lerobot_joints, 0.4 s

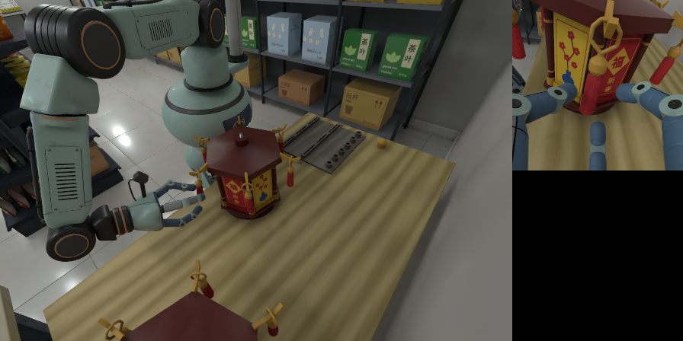R joints 73 75 75 36 100 -59, 219 -328 117, 31 91 -29, 87 -39 -29, 46, tips 0 -32 147, 26 15 146, -27 16 146. Torso joints 318. Base. Camera 592 -515 562, -47 55 -69, 80 59 -8
{"j1.pos": 73.3, "j2.pos": 74.7, "j3.pos": 74.7, "j4.pos": 35.8, "j5.pos": 99.6, "j6.pos": -58.8, "grip.pos": 32, "thumb_x.pos": 0.0, "thumb_y.pos": -31.9, "thumb_z.pos": 146.5, "index_x.pos": 26.1, "index_y.pos": 14.7, "index_z.pos": 146.3, "middle_x.pos": -26.6, "middle_y.pos": 15.7, "middle_z.pos": 146.4, "t1.pos": 317.5, "forward.pos": 0.0, "left.pos": 0.0, "turn_left.pos": 0.0}

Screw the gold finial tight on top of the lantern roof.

{"j1.pos": 74.1, "j2.pos": 75.4, "j3.pos": 71.0, "j4.pos": 35.2, "j5.pos": 102.0, "j6.pos": -57.8, "grip.pos": 32, "thumb_x.pos": 0.0, "thumb_y.pos": -31.3, "thumb_z.pos": 146.5, "index_x.pos": 26.1, "index_y.pos": 14.8, "index_z.pos": 146.2, "middle_x.pos": -27.0, "middle_y.pos": 16.0, "middle_z.pos": 146.5, "t1.pos": 317.6, "forward.pos": 0.0, "left.pos": -0.1, "turn_left.pos": 0.0}
